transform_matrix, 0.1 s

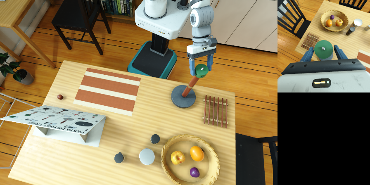R 475 438 1097, 43 45 -78, 72 -69 0, 72. Base. Camera 924 383 1719, -32 -20 -93, -50 87 -2
matrix: 0.542 0.723 0.428 0.475 0.568 -0.691 0.448 0.438 0.620 0.000 -0.785 1.097; gripper: 0.072
base: 0.000 0.000 0.000

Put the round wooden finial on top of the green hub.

matrix: 0.546 0.723 0.423 0.472 0.571 -0.691 0.443 0.434 0.613 0.000 -0.790 1.111
